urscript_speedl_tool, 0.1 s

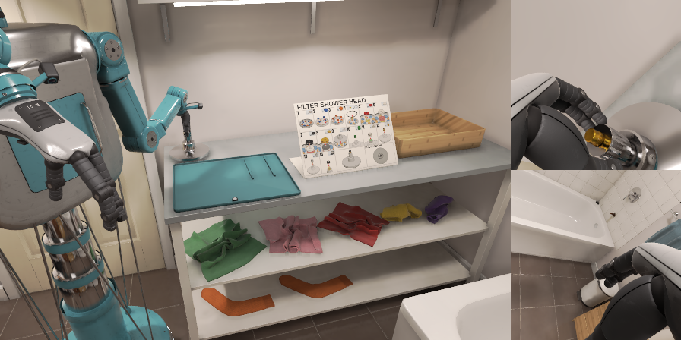R -228 236 363, 0 100 0, 88 0 -48, 96, tips 15 -12 123, 21 106 124, 4 106 125. L -323 550 1416, 1 100 0, 21 0 -98, 39, tips 15 -20 124, 24 -74 125, 7 -74 125. Base. Camera 1465, -1 47 88, 100 3 0

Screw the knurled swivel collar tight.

speedl(in_tool([0.000, 0.000, 0.000, 0.00, 0.00, 0.00]), a=5) # right
rq_move(0) # right
set_thumb([0.000, 0.000, 0.000]) # right
set_index([0.000, 0.000, 0.000]) # right
set_middle([0.000, 0.000, 0.000]) # right
speedl(in_tool([0.003, 0.003, 0.004, 0.00, 0.00, -1.98]), a=5) # left
rq_move(150) # left
set_thumb([0.000, 0.000, 0.000]) # left
set_index([0.000, 0.000, 0.000]) # left
set_middle([0.000, 0.000, 0.000]) # left
set_base([0.000, 0.000, 0.00])
